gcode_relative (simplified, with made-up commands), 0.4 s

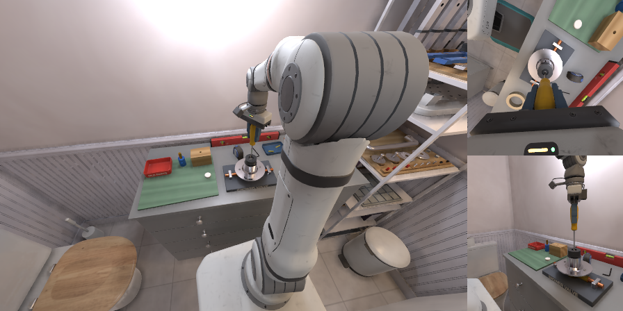R 472 -92 263, 0 -1 -100, 87 49 0, 27. Base. Camera 1 127 664, 68 -20 -70, -28 -96 0

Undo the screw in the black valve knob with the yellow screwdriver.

G91 G1 X0.0 Y0.0 Z0.0 A-0.1 B0.2 C31.7 S0.1
